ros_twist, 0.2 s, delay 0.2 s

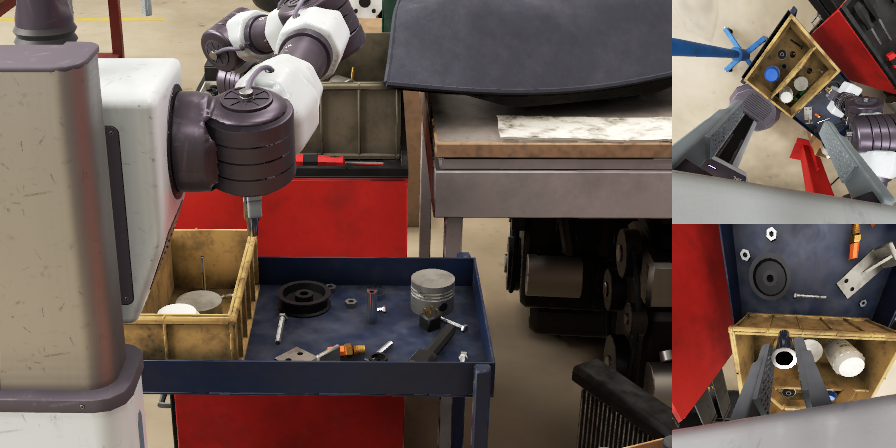R 602 -148 188, 0 -1 -100, -95 -30 0, 26. L 511 40 550, 0 0 -100, 45 -89 0, 104. Camera -1102 -351 911, 92 4 -40, 3 -100 -1

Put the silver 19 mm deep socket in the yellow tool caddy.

right_twist: {linear: {x: 0.018, y: 0.067, z: -0.006}, angular: {x: 0.01, y: 0.01, z: -0.03}}
right_gripper: {position: 0.014}
left_twist: {linear: {x: 0.000, y: 0.002, z: 0.000}, angular: {x: 0.00, y: 0.00, z: 0.00}}
left_gripper: {position: 0.104}
